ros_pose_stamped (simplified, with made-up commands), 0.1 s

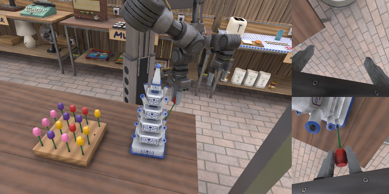R 446 -174 203, 12 -7 -99, -97 19 -13, 25. L 440 125 222, 0 0 -100, 0 100 0, 110. Camera 882 -688 691, -64 50 -59, 57 82 7
right_pose: {position: {x: 0.4456, y: -0.1744, z: 0.2027}, orientation: {x: -0.635, y: 0.769, z: -0.064, w: 0.024}}
right_gripper: {position: 0.0252}
left_pose: {position: {x: 0.4396, y: 0.1248, z: 0.2224}, orientation: {x: 0.000, y: 1.000, z: 0.000, w: 0.000}}
left_gripper: {position: 0.1100}

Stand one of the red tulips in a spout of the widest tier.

right_pose: {position: {x: 0.4461, y: -0.1750, z: 0.2015}, orientation: {x: -0.635, y: 0.769, z: -0.064, w: 0.024}}
right_gripper: {position: 0.0203}
left_pose: {position: {x: 0.4395, y: 0.1249, z: 0.2224}, orientation: {x: -0.001, y: 1.000, z: 0.000, w: 0.000}}
